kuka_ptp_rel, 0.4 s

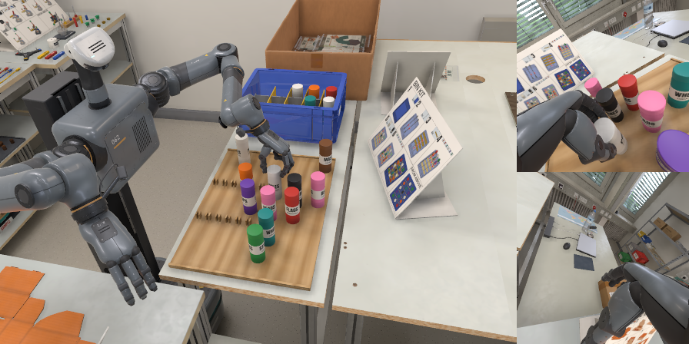R joints 77 119 -58 96 -85 78 -150, 481 -479 1228, -1 1 -100, 87 -49 -1, 96, tips 17 -13 122, 29 106 123, 6 107 125, -18 107 121. L joints 72 76 -71 129 60 -68 88, 552 127 1020, -7 -19 -98, -99 -13 10, 41, tips 16 -17 124, 26 -74 125, 6 -74 125, -13 -40 67. Torso joints 651. Camera 957 -864 1895, -33 70 -63, 93 36 -8

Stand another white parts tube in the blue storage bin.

L: GRIP(23.2)
L: SET_thumb({thumb_x 2.0, thumb_y -17.4, thumb_z -3.8})
L: SET_index({index_x -0.4, index_y 5.1, index_z -0.8})
L: SET_middle({middle_x 0.0, middle_y 5.0, middle_z -1.7})
L: SET_ring({ring_x 0.1, ring_y 0.1, ring_z -2.6})
